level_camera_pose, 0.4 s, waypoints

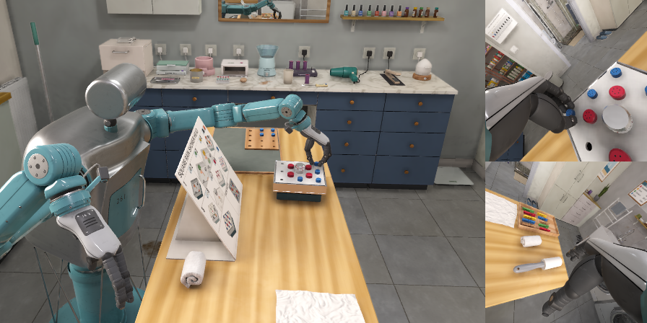R -229 515 573, 0 100 0, 71 0 -71, 96, tips 15 -12 123, 21 106 124, 4 106 125. L 271 668 1366, 0 100 0, -99 0 14, 15, tips 15 -32 124, 25 -60 125, 5 -63 125. Base. Camera 1588, 0 44 90, 100 -1 0
R443629393500600500571500429096t500500500i500500500m500500500 L568667591500600500401500514015t500500500i500500500m500500500 B500500500

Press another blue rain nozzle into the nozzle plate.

L567658594500600500401500512022t500503500i499493500m501497500
